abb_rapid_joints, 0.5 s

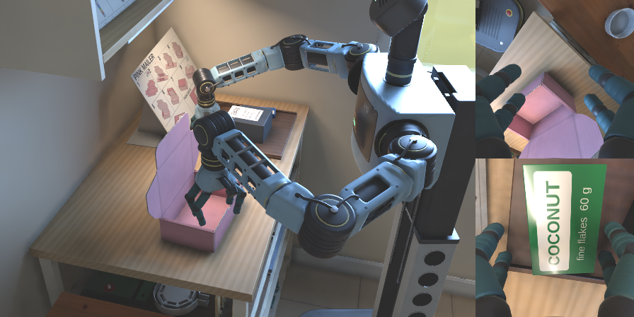R joints 70 56 -85 69 -106 81 19, 515 -449 32, -6 -18 -98, -100 7 5, 105, tips 19 -61 131, 19 60 132, -19 60 131, -19 -60 131. L joints 84 47 -71 99 -91 105 78, 485 204 236, -1 -1 -100, 90 44 -1, 69, tips 19 43 129, 19 -43 129, -19 -43 129, -19 43 129. Torso joints 765. Base. Camera 467 1172 1062, -3 -82 -58, -100 2 1
T_ROB_R: MoveAbsJ [69.6,56.4,-85.2,69.2,-105.7,80.5,18.8], vmax, fine, tool0;
T_ROB_R: g_MoveTo 105.2;
T_ROB_R: Set_thumb [18.6,-61.2,131.2];
T_ROB_R: Set_index [18.6,60.3,131.6];
T_ROB_R: Set_middle [-18.6,60.3,131.4];
T_ROB_R: Set_ring [-18.6,-60.1,131.5];
T_ROB_L: MoveAbsJ [83.6,47.0,-70.6,99.1,-91.3,104.8,77.5], vmax, fine, tool0;
T_ROB_L: g_MoveTo 69.3;
T_ROB_L: Set_thumb [18.6,43.0,129.4];
T_ROB_L: Set_index [18.6,-42.6,129.2];
T_ROB_L: Set_middle [-18.6,-42.8,129.3];
T_ROB_L: Set_ring [-18.6,43.0,129.1];
Set_torso [764.6];
Set_base [0.0,0.0,0.0];

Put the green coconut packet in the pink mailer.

T_ROB_R: MoveAbsJ [69.2,56.3,-85.3,68.9,-105.8,79.9,18.7], vmax, fine, tool0;
T_ROB_R: g_MoveTo 101.5;
T_ROB_R: Set_thumb [18.6,-56.7,130.9];
T_ROB_R: Set_index [18.6,56.8,130.9];
T_ROB_R: Set_middle [-18.6,56.3,130.8];
T_ROB_R: Set_ring [-18.6,-57.8,131.3];
T_ROB_L: MoveAbsJ [83.6,46.9,-70.6,99.0,-91.3,104.8,77.5], vmax, fine, tool0;
T_ROB_L: g_MoveTo 69.4;
T_ROB_L: Set_thumb [18.6,42.7,129.4];
T_ROB_L: Set_index [18.6,-42.9,129.2];
T_ROB_L: Set_middle [-18.6,-43.1,129.3];
T_ROB_L: Set_ring [-18.6,43.5,129.4];
Set_base [0.1,0.0,0.0];
